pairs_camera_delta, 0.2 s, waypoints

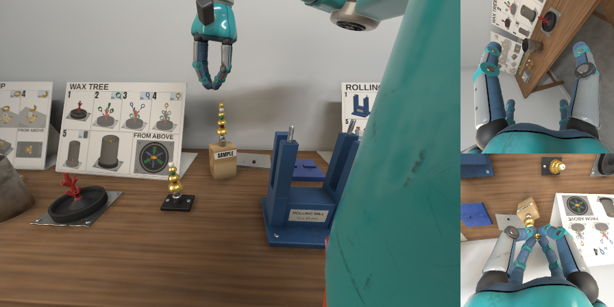R -38 -152 351, -11 83 55, -64 -48 60, 7, tips 0 -11 122, 10 0 123, 0 10 123, -10 0 123. L -393 12 -100, -16 16 97, 92 38 9, 126, tips 0 73 123, 73 0 123, 0 -73 123, -73 0 123. Base. Head -53 26. Camera 289, 0 -90 -44

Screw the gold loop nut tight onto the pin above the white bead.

R: position x=-35 y=+33 z=-14 rotation rx=-4.5 ry=-4.1 rz=-6.5 grip=-7 thumb thumb_x=+0 thumb_y=+6 thumb_z=-3 index index_x=-11 index_y=+0 index_z=-6 middle middle_x=+0 middle_y=-10 middle_z=-5 ring ring_x=+11 ring_y=+0 ring_z=-6 | L: position x=+0 y=+0 z=+0 | base forward=+0 left=+0 turn_left=+0.0
